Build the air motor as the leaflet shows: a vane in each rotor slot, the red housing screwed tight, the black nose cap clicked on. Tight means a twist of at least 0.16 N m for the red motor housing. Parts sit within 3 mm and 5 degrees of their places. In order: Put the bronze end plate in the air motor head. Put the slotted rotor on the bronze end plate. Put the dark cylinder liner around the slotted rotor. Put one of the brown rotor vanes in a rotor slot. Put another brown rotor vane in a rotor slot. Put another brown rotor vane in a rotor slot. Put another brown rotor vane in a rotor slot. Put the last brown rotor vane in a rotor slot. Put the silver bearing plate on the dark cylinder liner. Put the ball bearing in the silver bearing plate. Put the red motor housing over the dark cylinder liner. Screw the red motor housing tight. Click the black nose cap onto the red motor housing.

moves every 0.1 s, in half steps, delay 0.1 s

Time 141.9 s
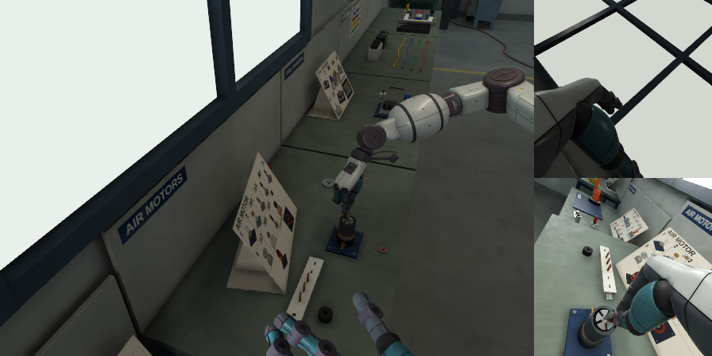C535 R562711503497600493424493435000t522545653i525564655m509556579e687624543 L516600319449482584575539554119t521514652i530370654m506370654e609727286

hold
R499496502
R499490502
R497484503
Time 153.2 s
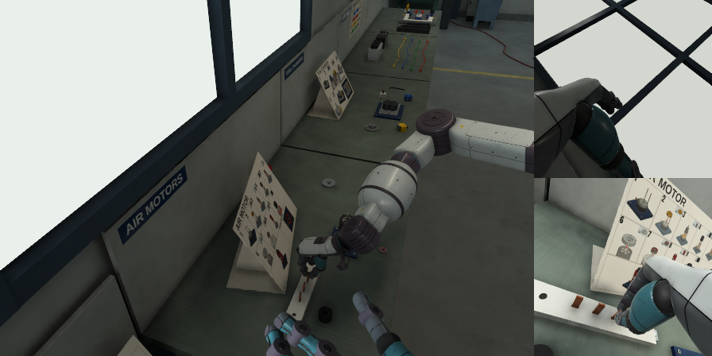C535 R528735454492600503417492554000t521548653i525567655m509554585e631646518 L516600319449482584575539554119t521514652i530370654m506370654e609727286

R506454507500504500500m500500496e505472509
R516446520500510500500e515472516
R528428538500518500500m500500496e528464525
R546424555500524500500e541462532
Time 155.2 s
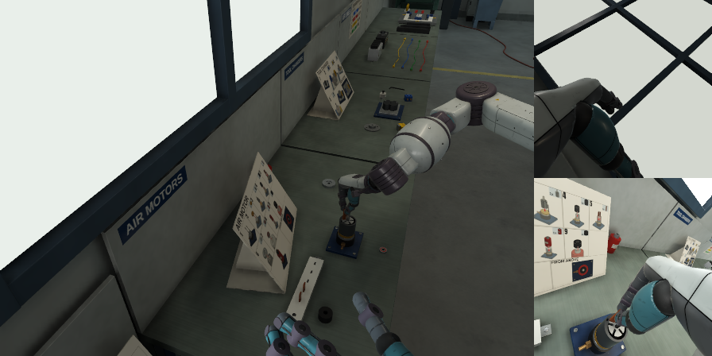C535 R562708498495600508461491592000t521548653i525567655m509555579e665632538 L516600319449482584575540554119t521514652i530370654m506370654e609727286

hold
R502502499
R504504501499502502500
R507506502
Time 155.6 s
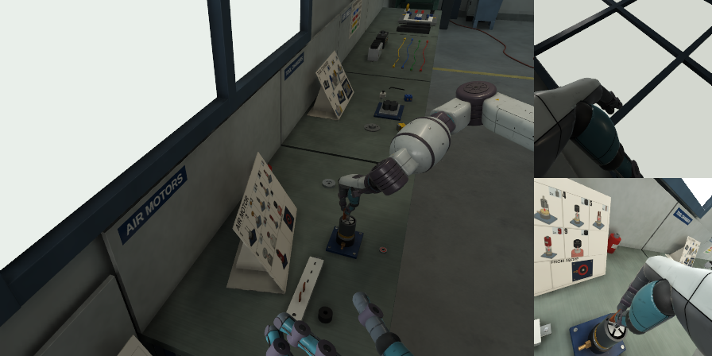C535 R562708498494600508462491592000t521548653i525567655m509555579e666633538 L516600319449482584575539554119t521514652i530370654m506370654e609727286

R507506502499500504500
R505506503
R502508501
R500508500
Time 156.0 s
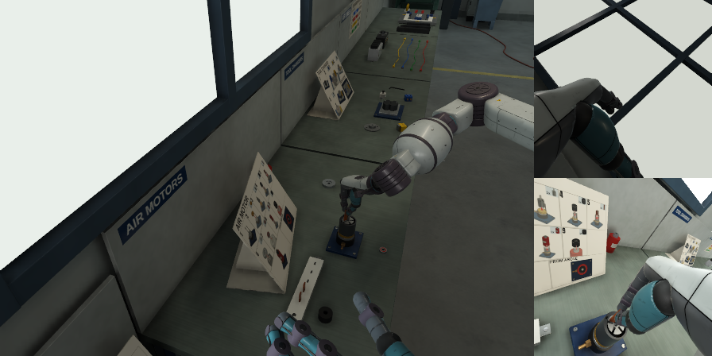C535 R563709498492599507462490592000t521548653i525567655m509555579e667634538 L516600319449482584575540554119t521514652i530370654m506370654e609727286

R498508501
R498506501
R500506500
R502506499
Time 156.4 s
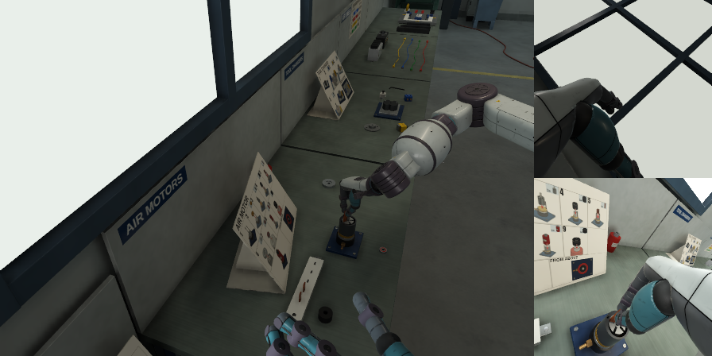C535 R563711498492599507462490592000t521548653i525567655m509555579e667634538 L516600319449482584575539554119t521514652i530370654m506370654e609727286

R500506500
R500508500
R500510500
R502512499
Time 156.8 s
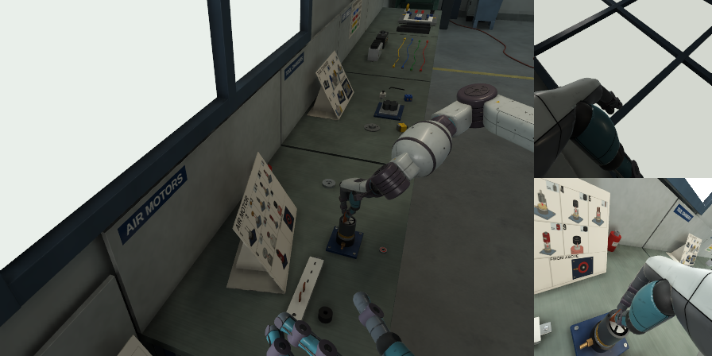C535 R563712498492599507462490592000t521548653i525567655m509555579e667635538 L516600319449482584575539554119t521514652i530370654m506370654e609727286

R500512500
R500512500e496498499
R500512500
R500510500
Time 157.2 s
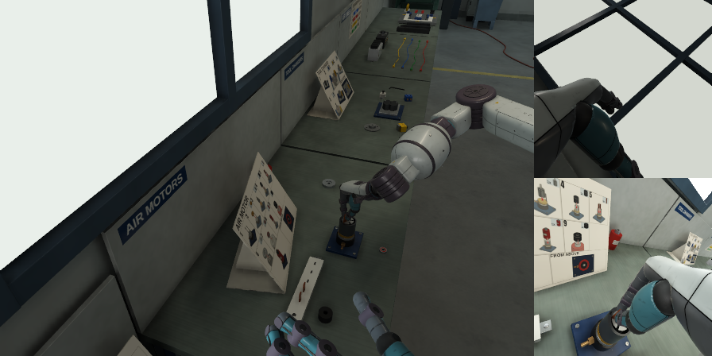C535 R563715498492599507462490592000t521548653i525567655m509555579e666635538 L516600319449482584575539554119t521514652i530370654m506370654e609727286

R501512502
R501512502
R500510500
R499506498
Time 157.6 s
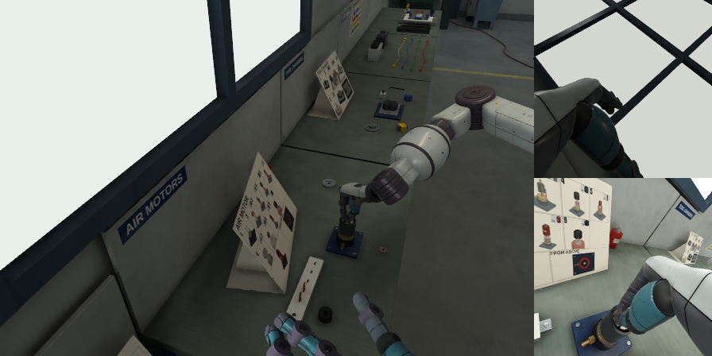C535 R563717498492599507462490592000t521548653i525567655m509555579e666637538 L516600319449482584575539554119t521514652i530370654m506370654e609727286

hold
hold
Rt502507498i501492497
Rt501503499i501496499
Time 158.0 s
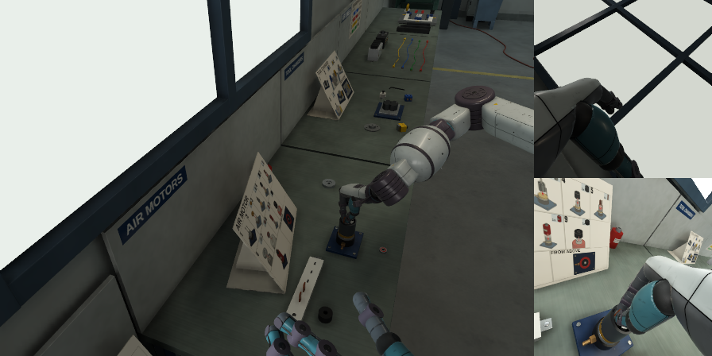C535 R563718498492599507462490592000t521548653i525567655m509555579e666637538 L516600319449482584575539554119t521514652i530370654m506370654e609727286

Rt499500500i500501500
Rt500499500
Ri500501500
Rt500499500
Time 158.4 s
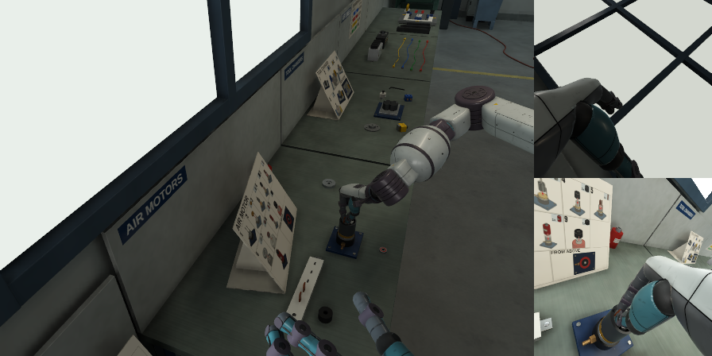C535 R563718498492599507462490592000t521546653i525569655m509555579e666637538 L516600319449482584575539554119t521514652i530370654m506370654e609727286

Rt500498500i499502500
Rt500494500i499507500m500499502
Ri499506500m500500503
Rt500497500m500499508
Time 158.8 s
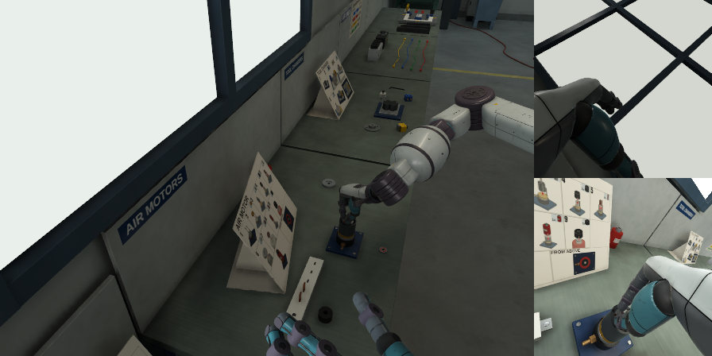C535 R563718498492599507462490592002t521542653i524574655m509555580e666637538 L516600319449482584575539554119t521513652i530370654m506370654e609727286

Rm500499506
Rm500497506
Rm500498505
Rm500499504
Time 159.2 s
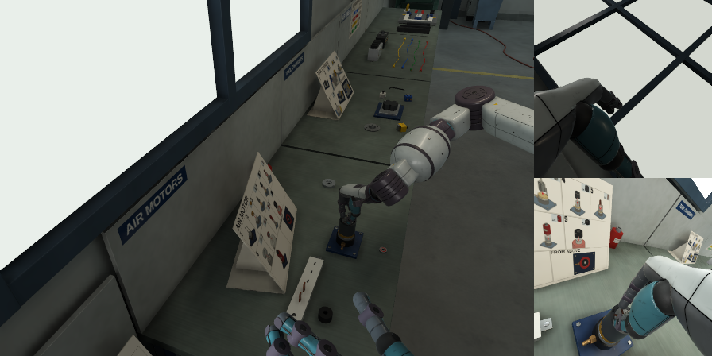C535 R563718498492599507462490592002t521541653i524575655m509552588e666637538 L516600319449482584575539554119t521514652i530370654m506370654e609727286

hold
Rm500501502
hold
Ri500499500m500501501
R500490500t501497500i500503499m500502501
R500476500
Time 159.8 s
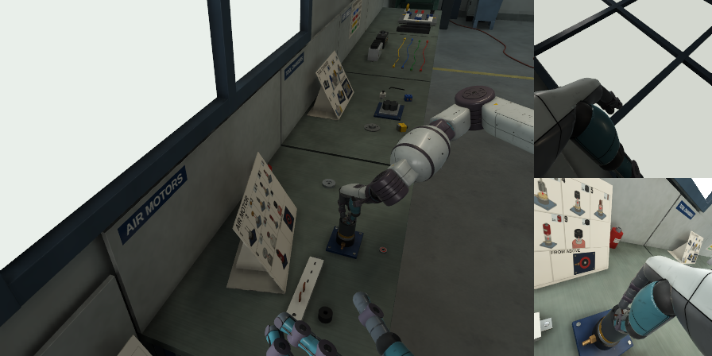C535 R563717498492599507462490592003t521541653i524575655m509554592e666637538 L516600319449482584575539554119t521514652i530370654m506370654e609727286

R500466500t500497500
R500464500
R497462497e500480500
R493460490499496498500e496478499
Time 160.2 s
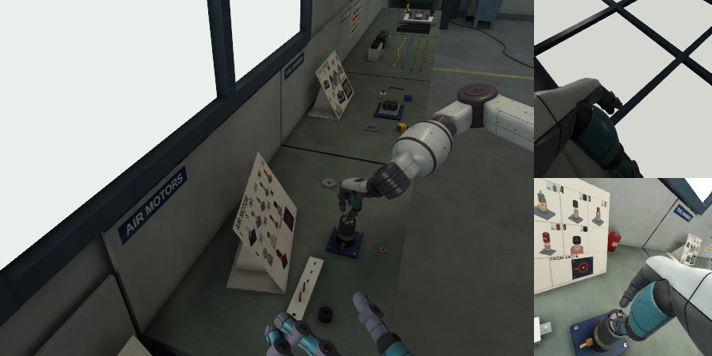C535 R563710498492599507462490592008t521538653i524578654m509555593e667634538 L516600319449482584575539554119t521514652i530370654m506370654e609727286

R476468468499490498500e475482493
R456482442499484498500e450494486
R437498421502476499500e428500475
R427514407501468498500e418506468
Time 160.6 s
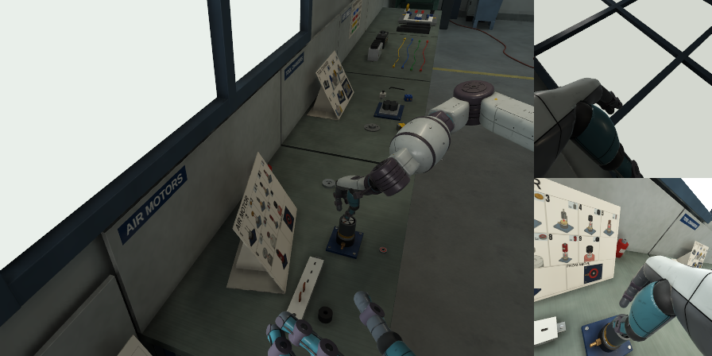C535 R555705487492599506452491587008t521538653i524578654m509555593e658632535 L516600319449482584575539554119t521514652i530370654m506370654e609727287

R422526400501464498500e416512462
R424532399499464498500e419514459
R425536401500464500500e423516458
R425538403500464500500e427520457
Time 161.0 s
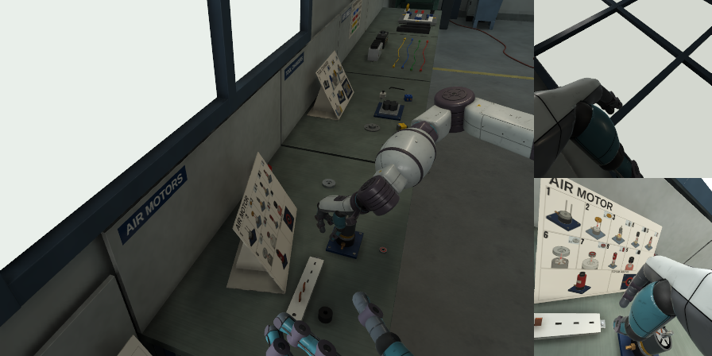C535 R540712466493600505431491572008t521538653i524578654m509555593e640634526 L516600319449482584575539554119t521514652i530370654m506370654e609727287

R432538410498468501500e433522457
R439534420499474502500e442518459
R450532436499480502500e453518462
R462524449501486502500e463516467
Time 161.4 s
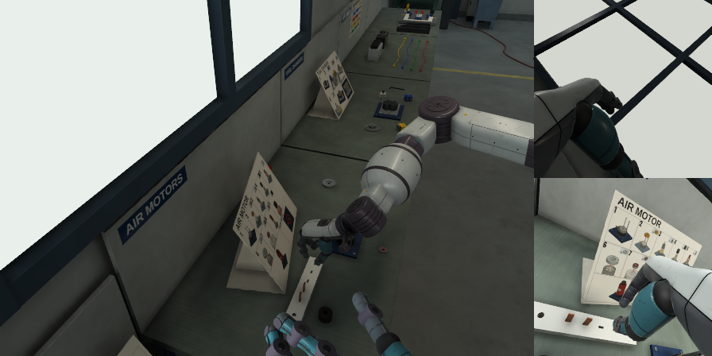C535 R527719449493600504418492557008t521538653i524578654m509555593e627638517 L516600319449482584575539554119t521514652i530370654m506370654e609727286

R476514468499492502500e477510480
R492508486498496501500e492506494
hold
hold
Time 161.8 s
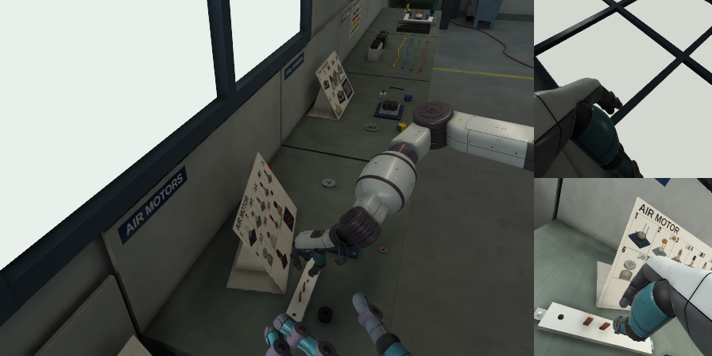C535 R524721445493600503416492554008t521538653i524578654m509555593e624639514 L516600319449482584575539554119t521514652i530370654m506370654e609727286

R501526502
R501550502501500502500
R501560502
R498546501e498522494
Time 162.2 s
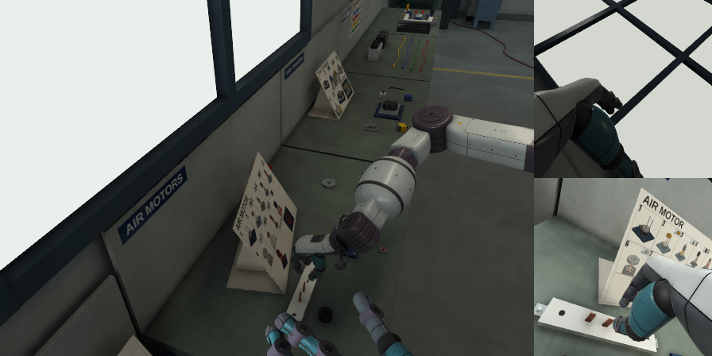C535 R524729445492600503416491554008t521538653i524578654m509555593e624644513 L516600319449482584575539554119t521514652i530370654m506370654e609727286

R500538500e498514494
R502530499e499514496
R502526499e499514498
R500522500
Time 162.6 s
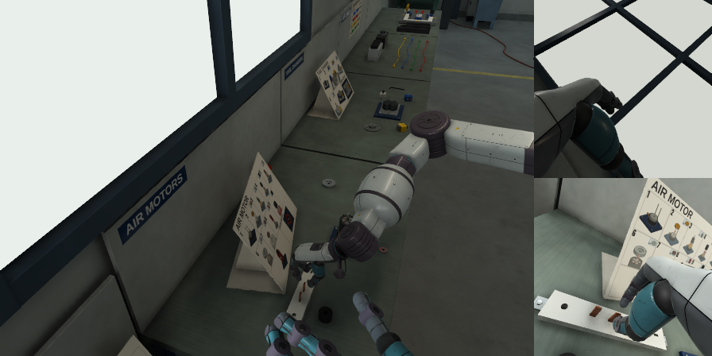C535 R524736445492600503416491554008t521538653i524578654m509555593e624647512 L516600319449482584575539554119t521514652i530370654m506370654e609727286

R498512501
hold
hold
hold
R501498498
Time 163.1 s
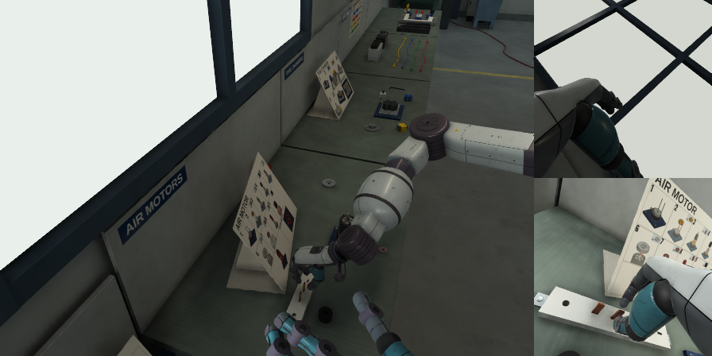C535 R524737445492600503416491554008t521538653i524578654m509555593e624648512 L516600319449482584575539554119t521514652i530370654m506370654e609727286

R501498496
hold
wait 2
Rt500505500i500498501
Rt500506500i500497501
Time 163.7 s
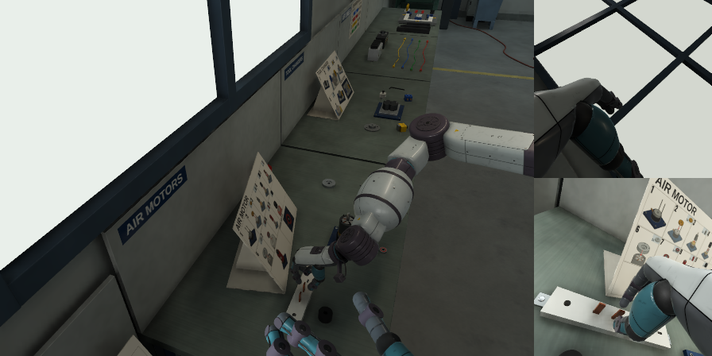C535 R524737444492600503416491554008t521538653i524578655m509555593e624648512 L516600319449482584575539554119t521514652i530370654m506370654e609727286

Rt500506500i500495500
Rt500505500i501493500
Rt500505500i501493500
Rt500505500i501494500
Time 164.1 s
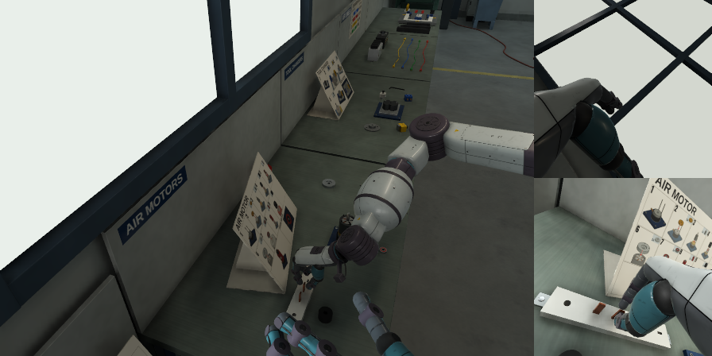C535 R524737444492600503416491554000t521545653i524572655m509555593e624648512 L516600319449482584575539554119t521514652i530370654m506370654e609727286

Rt500505500i501493500
Rt500501499i500497499
Rt501504498i501495498m500500499
Rt501508497i501492497m500499496
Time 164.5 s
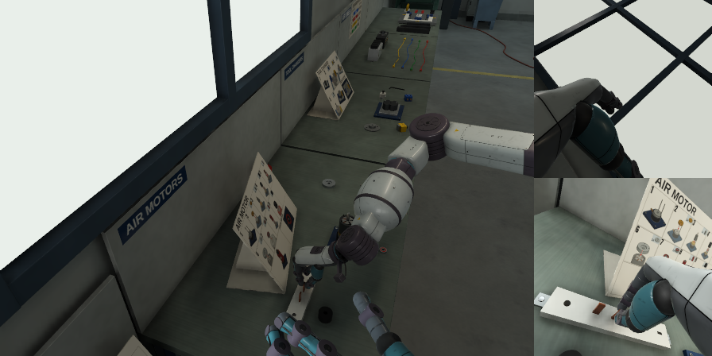C535 R524737444492600503416491554000t521547654i524568655m509555593e624648512 L516600319449482584575539554119t521514652i530370654m506370654e609727286

Rt501510497i502490497
Rm500500496
Rm500500496
Ri501491497m500500496
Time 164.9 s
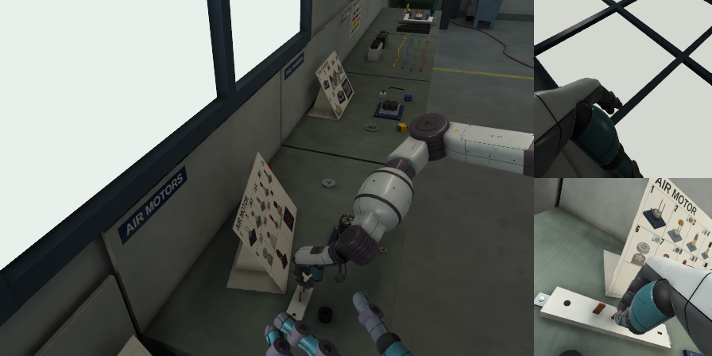C535 R524737444492600503416491554000t522548653i525567655m509554588e624648512 L516600319449482584575539554119t521514652i530370654m506370654e609727286

Rm500500496
hold
Rm500500496
R500494500
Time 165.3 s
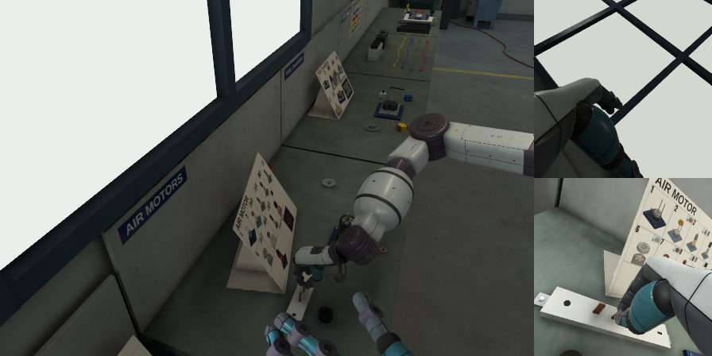C535 R524737444492600503416491554000t521548653i525567655m509554583e624648512 L516600319449482584575539554119t521514652i530370654m506370654e609727286

R500486500m500500497
R500474500m500501498
R500466500
R506456507500496500500e511470516
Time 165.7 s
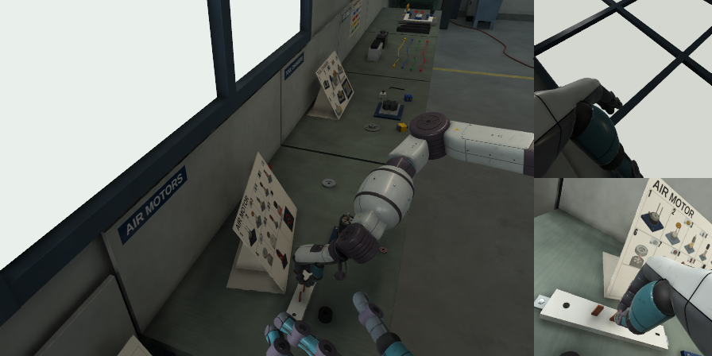C535 R524733444491600503416491554000t521548653i525567655m509555580e624646513 L516600319449482584575539554119t521514652i530370654m506370654e609727286

R516444518499490498500e527458527
R529432535500486500500e551450545
R548428555500480500500e579448562
R560432570499474498500e603450572
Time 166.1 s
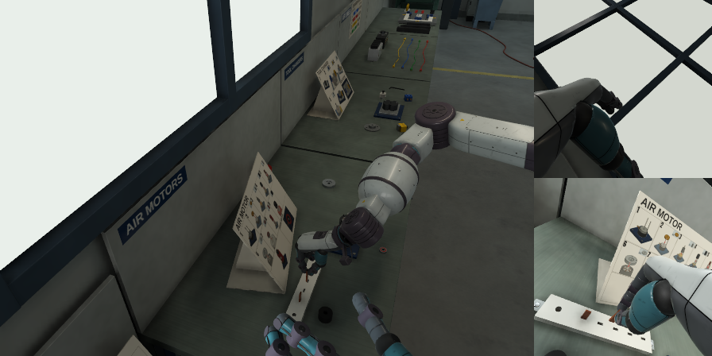C535 R528721449491600503413490547000t521548653i525567655m509555579e634637522 L516600319449482584575540554119t521514652i530370654m506370654e610727287

R567432578498470499500e620450573
R570436581498468501500e633454567
R573446583500468500500e639460559
R573448585499468498500e642464550
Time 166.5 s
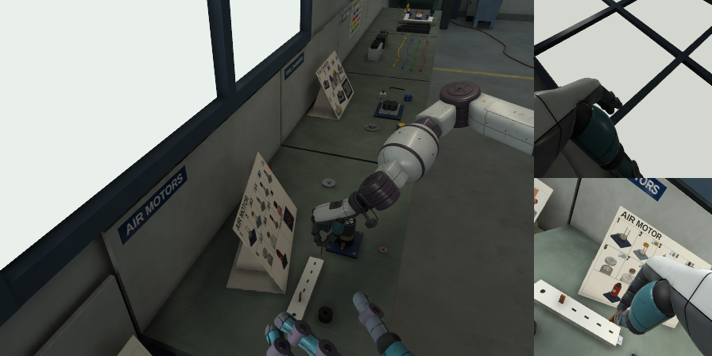C535 R542708466490600501404490528000t521548653i525567655m509555579e660627536 L516600319449482584575539553119t521514652i530370654m506370654e610727287

R576454588498468499500e645470540
R577464590498468499500e645478530
R577472592498470501500e639486519
R571490583498476501500e620496510
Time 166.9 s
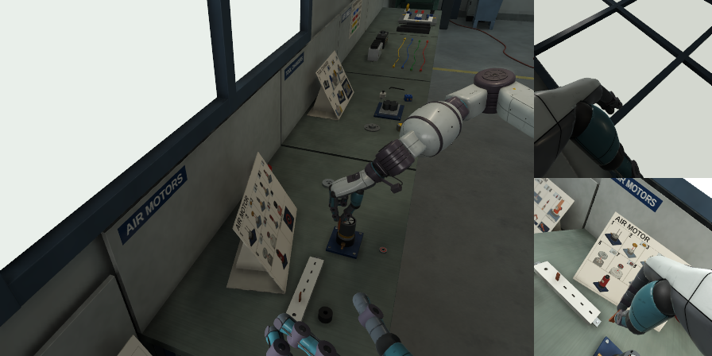C535 R557699484490600499401490505000t521548653i525567655m509555579e689622543 L516600319449482584575540553119t521514652i530370654m506370654e609727286

R558520568499480498500
R536538546499486498500
R514552521
R502544506
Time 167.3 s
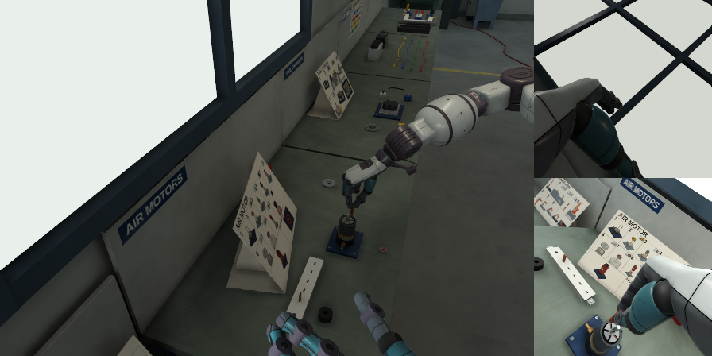C535 R567703496490600498401490493000t521548653i525567655m509555579e701625544 L517600319449482584575540553119t521514652i530370654m506370654e609727286

R499522498
R500504500
hold
hold
